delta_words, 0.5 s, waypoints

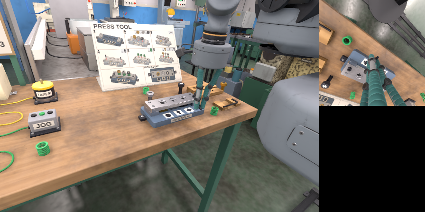R 151 268 492, -1 100 2, 32 2 -95, 11. Camera 335, 3 50 87, 100 -7 0

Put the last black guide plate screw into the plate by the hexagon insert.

R left 10 up 4 near 4 tipaway 1 ccw 31 close 11
